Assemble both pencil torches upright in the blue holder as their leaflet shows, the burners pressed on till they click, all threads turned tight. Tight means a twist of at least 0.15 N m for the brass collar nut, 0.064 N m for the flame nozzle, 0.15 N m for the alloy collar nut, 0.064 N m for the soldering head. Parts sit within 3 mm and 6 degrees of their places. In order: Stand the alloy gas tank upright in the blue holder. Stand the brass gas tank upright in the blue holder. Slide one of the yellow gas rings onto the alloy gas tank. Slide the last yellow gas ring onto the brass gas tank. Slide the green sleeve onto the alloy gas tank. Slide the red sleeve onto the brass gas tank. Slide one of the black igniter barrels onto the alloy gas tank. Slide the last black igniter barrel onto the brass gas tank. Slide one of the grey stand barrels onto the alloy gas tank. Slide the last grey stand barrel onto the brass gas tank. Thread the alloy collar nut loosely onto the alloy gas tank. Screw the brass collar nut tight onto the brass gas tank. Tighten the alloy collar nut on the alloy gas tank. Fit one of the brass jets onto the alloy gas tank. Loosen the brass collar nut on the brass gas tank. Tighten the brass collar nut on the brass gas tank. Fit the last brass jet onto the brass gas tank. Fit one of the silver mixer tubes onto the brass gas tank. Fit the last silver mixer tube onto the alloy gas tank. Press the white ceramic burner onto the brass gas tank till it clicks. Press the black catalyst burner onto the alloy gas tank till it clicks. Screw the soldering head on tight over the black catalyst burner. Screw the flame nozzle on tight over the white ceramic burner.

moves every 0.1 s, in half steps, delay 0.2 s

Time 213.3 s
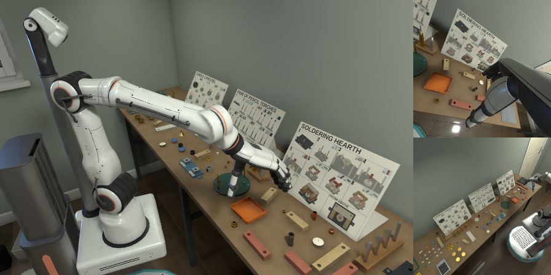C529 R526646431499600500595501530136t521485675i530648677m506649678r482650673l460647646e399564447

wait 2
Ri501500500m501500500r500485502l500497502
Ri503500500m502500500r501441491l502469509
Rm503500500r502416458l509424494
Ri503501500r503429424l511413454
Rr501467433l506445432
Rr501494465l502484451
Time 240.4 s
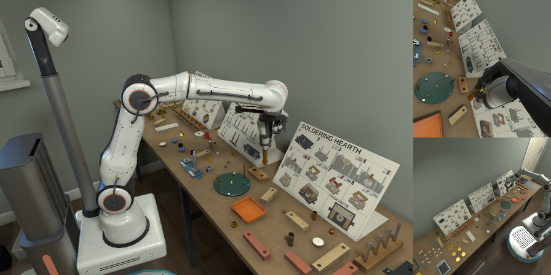C529 R548649500500600501521499598008t521550677i535582679m509576677r486561580l469559573e444570449

R517468391
R518468389t503509497i498492497m500498499
R517468393
R517468393
R517470395
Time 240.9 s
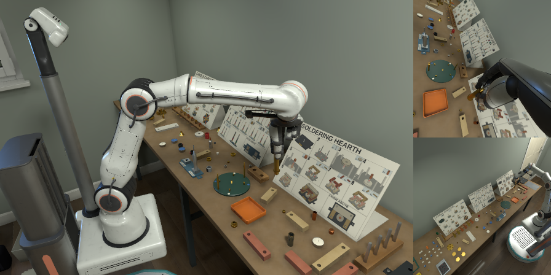C529 R553639467501600501520499598008t521550677i535582678m509576677r486561580l469559573e448571440

R516472399497498503500
R512478421
R509484442
R505492468498500500500
R501496487
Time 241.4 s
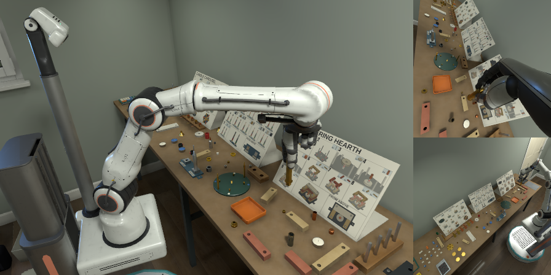C529 R557632444500600501519499598008t521550676i535582678m509576677r486561580l469559573e455576433

hold
hold
hold
Rt503510497m500499500
hold
R496498501
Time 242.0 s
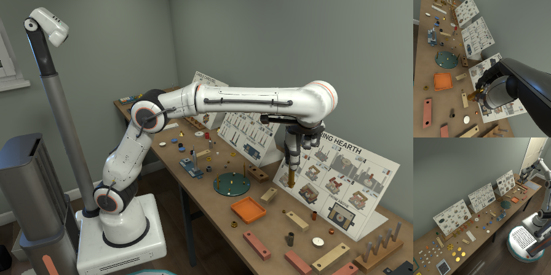C529 R558632442500600500519500598008t521550676i535582678m509576677r486561580l469559573e456576432

Rt503506499i498493498
Rm500499500
hold
hold
hold
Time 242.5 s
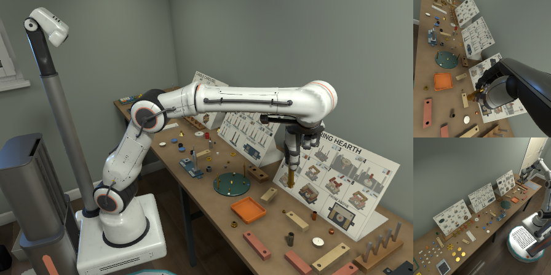C529 R558632442500600500519500598008t522549677i534582678m509576677r486561580l469559573e456576432

B499503500
B496509500
R497498503 B493516500
B491523500
B488529500
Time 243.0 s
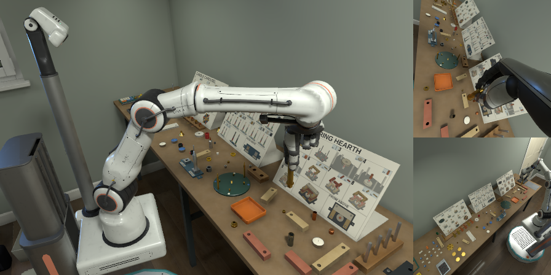C529 R557632443500600500519500598008t522549677i534582679m509576678r486561580l469559573e455576434

B486534500
B483540500
B482545501
B480550501
B478553500
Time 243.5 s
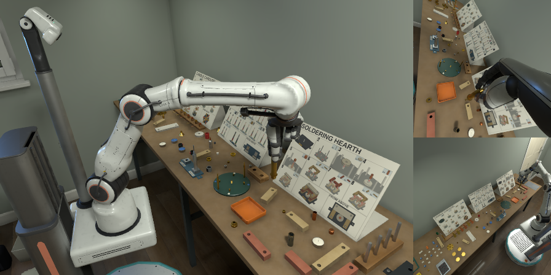C529 R543632460500600500519500598008t522549677i534582679m509576678r486561580l469559573e439576452

B476557500
B475561500
B474564500
B473566501
B473565501
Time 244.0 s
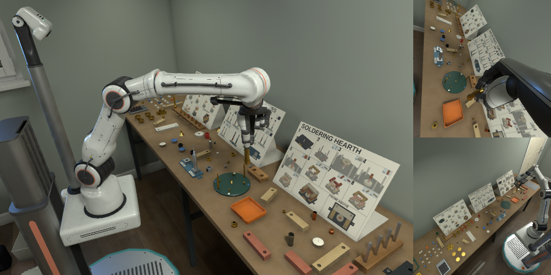C529 R522632486500600500519500598008t522549677i534582679m509576678r486561580l469559573e417576479

B473566500
B473565500
B473565501
B474563501
B476560500
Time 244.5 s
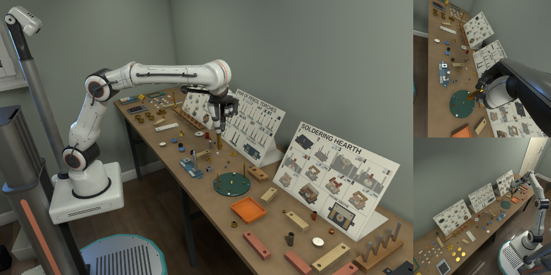C529 R496632516500600500519500598008t522549677i534582679m509576678r486561580l469559573e392576509

B477557500
B478554500
B479551500
B481545500
B483541500
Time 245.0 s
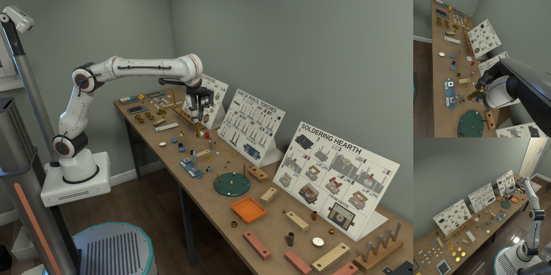C529 R474632543500600500519500598008t522549677i534582679m509576678r486561580l469559573e371576534

B486535501
B488529501
Rt502508498i498494498m500501500 B491522500
B493517500
B496511500
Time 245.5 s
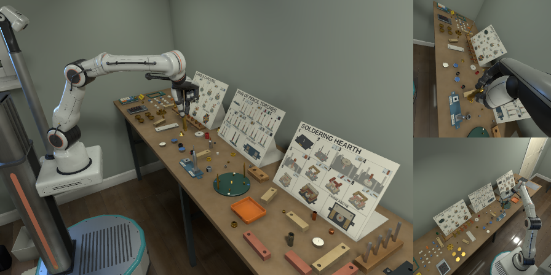C529 R460632560500600500519500598008t522549677i534582679m509576678r486561580l469559573e358576549

hold
hold
hold
hold
hold
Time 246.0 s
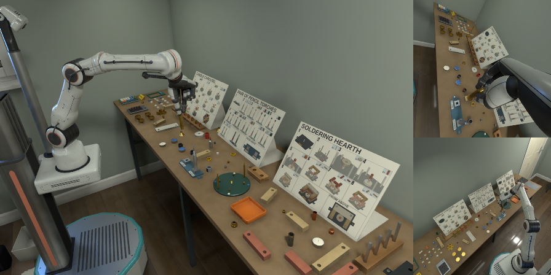C529 R458632562500600500519500598009t522550677i534582679m509577678r486561580l469559573e356576552

R498522500
R498550500
R498576500
R500594500i499493498m500499500
R500598500t502509497i499492497
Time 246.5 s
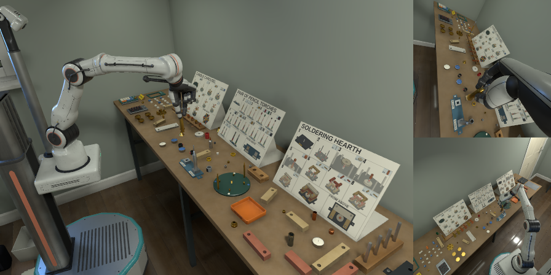C529 R458640563500600500519500598009t522550677i534582679m509577678r486561580l469559573e356576552

R498594500t502510497m500498499
R498592500
R498586500
R498566499
R496546499
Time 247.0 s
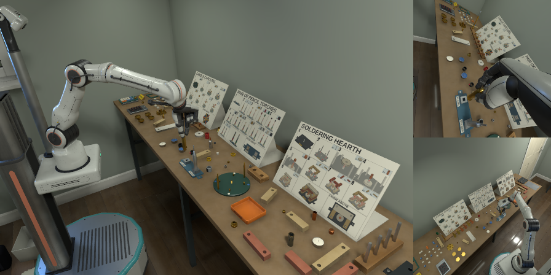C529 R458664563499600500519500598008t522550677i534582678m509576677r486561580l469559573e359578551

R498522499
hold
hold
Rt502507498i498494498m499500500
hold
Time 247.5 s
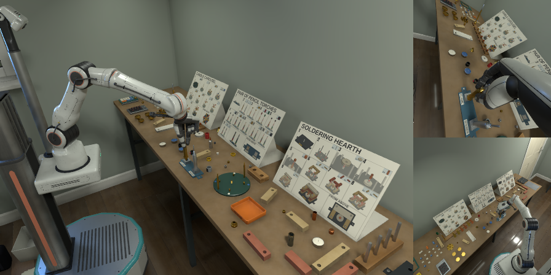C529 R458675562500600500519500598008t522550677i534582678m509576677r486561580l469559573e361580551

hold
hold
R499498502502488500500
R499498502502476501500
R499500502503466503500
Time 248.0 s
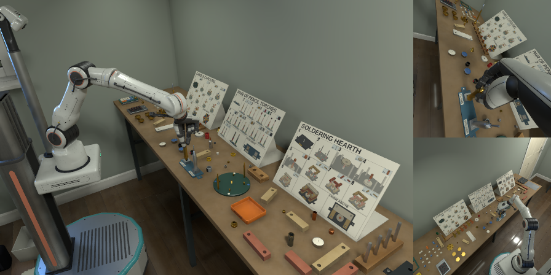C529 R458675563500600500515500599008t522550677i534582678m508577677r486561580l469559573e362580550

R499500502505462503500t502509498i499492498m501499500
R499502502505468503500t502510497
R499500502503478503500m500498499
R498500500500488502500i498492497
hold
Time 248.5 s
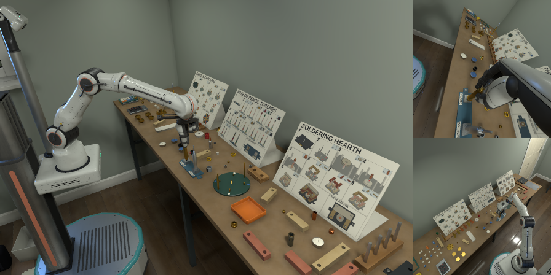C529 R458676563498600504488496599008t522550676i534582679m509577678r486561580l469559573e370586549

Rt502508498m500499500
Rt502506498i499493498
hold
Rt502507498
Ri498494498
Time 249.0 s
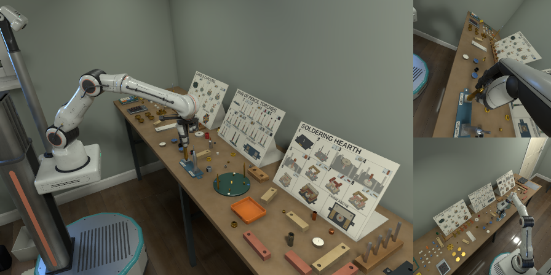C529 R458676563498600504485496599008t521550676i534582679m509576678r486561580l469559573e372588549

hold
hold
R496498501502516501500
R496500501502532501500
R498500499502548500500
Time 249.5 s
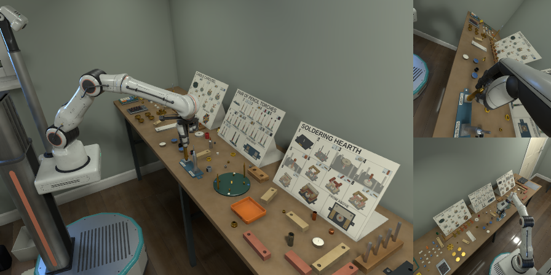C529 R459676564498600504486496599008t521550676i534582679m509576678r486561580l469559573e372588549

R498500499504558499500t502509498i499493498
R496498499503552497500i498492497
R496500501503542497500t502510497m500499499
R497502503501524498500
R499504502501510498500
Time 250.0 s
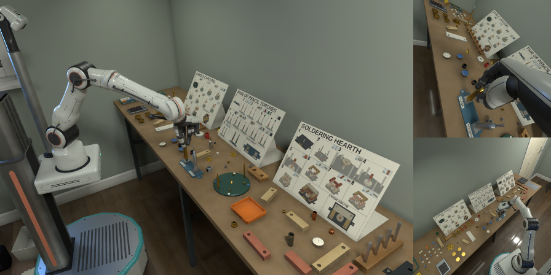C529 R458677564499600507534493594008t521550676i534582678m509576678r486561580l469559573e359578550

R498504500
R498506500500500498500t502506499i499493498m501500500
hold
Rt502507499
Rt502508498m499499500
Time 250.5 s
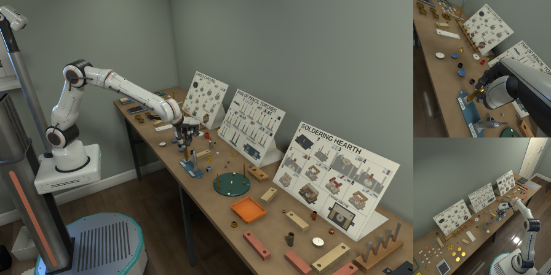C529 R459678564500600508538493592008t521550676i534582678m509576677r486561580l469559573e358577550

Rt502509497i498492497
Rt502510497m499498499
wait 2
R496494499
R496488499
R498488500t503508498m501500500
Rt503506498i499493498
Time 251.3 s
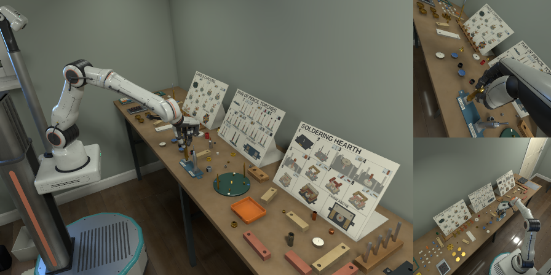C529 R458678564500600508538493592008t521550676i534582678m508576677r486561580l469559573e357577550

hold
hold
Ri498494498
hold
hold
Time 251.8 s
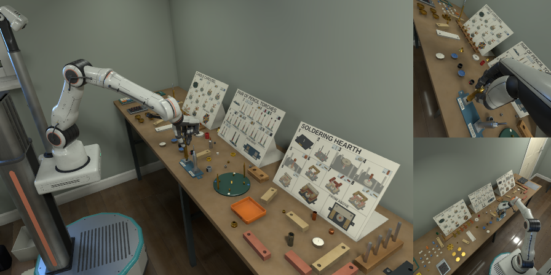C529 R458676564500600508538493592008t522550676i535582678m509577677r486561580l469559573e357577550

R498502499500498500500
R497504497500494502500
R499504496
R500504498
R498504500
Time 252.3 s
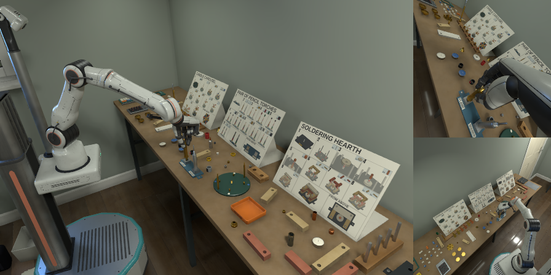C529 R458677564499600508536493593008t522550676i534582678m509577677r486561580l469559573e359578550

R498504500
R498502500
hold
hold
hold
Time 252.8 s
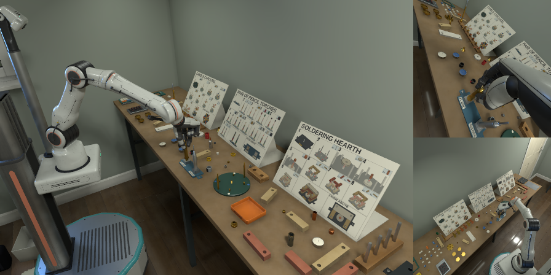C529 R459679564499600508536493593008t522550676i534582678m509576677r486561580l469559573e359578550

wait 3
R498506500
R498516500
R498516500
R498510500
R498504500
hold
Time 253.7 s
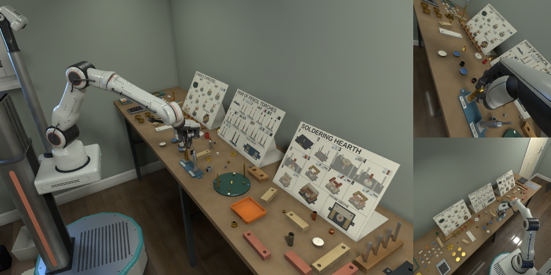C529 R459682564499600508535493593008t522550676i534582678m509576677r486561580l469559573e360579549

Rt502508498i499493498
Rt502509498m499499500
Rt501507498i499494498
Rt500502500i499498500m500499500
R496500499t500499500i499501500m501501500
Rt500498500m501502500
R498496500t501498500i500502500m500503500
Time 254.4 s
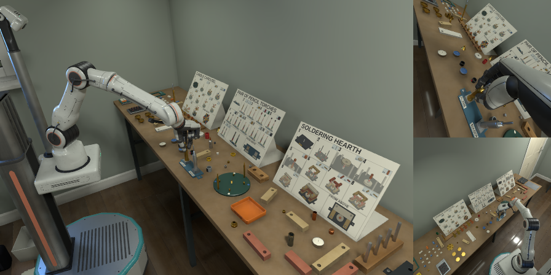C529 R459682564499600508536493593009t521549676i534582679m509576678r486561580l469559573e360579549

R498474500t500497500i500502500m500503500
R498450500t500494500i500507500m500508500r500499502l500499502
R498426500t500490500i500510499m500515500r500496504l500498505
R498416500t500493500r500497508l500498504
R498426500t500497500r500499506l501498508
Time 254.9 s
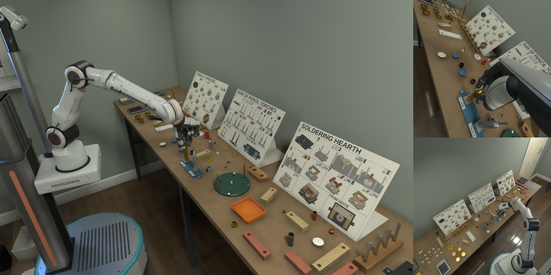C529 R459675564499600508536493593020t521544676i534588679m509583677r486560581l469559574e357577550

R498452500r500500504
R498476500r500500503l501499506
Rr500500503
Rr500500503
R498498499r500500503
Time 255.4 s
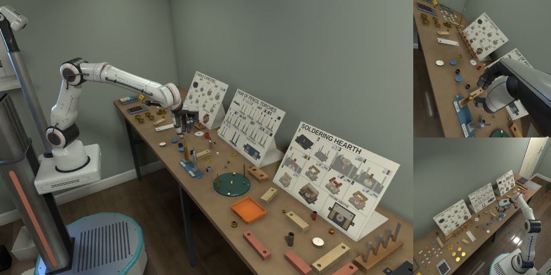C529 R459661564499600508536493593034t521539676i534594678m509594678r486557589l469556582e355575551

hold
Rt500494501i499508502m499495497r500500502
Rt499478503i496525504m498478480
Rt500464503i495541502m498470457
Rt500454498i493542497m500474443
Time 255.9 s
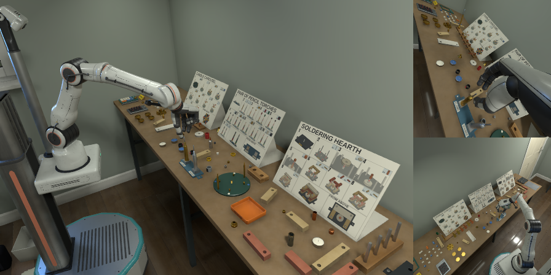C529 R459661564499600508536493593038t521536677i534599679m509591675r486557593l470556584e355576551

Rt501466495i492529494m501489455
Ri493513496m502500474
Rm501501489
Rm500501494
Rt499507501i499498500
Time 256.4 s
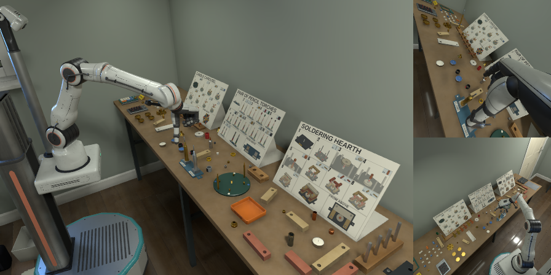C529 R459661564499600508536493593098t522486675i523648677m509562609r486557593l470556584e355576551

R498492500t499513502i499493502m500500499
R498484500t500517501i500488501
R498480500t500514500i500484501
R498480500t500511500
R500484500t500512500i500489500
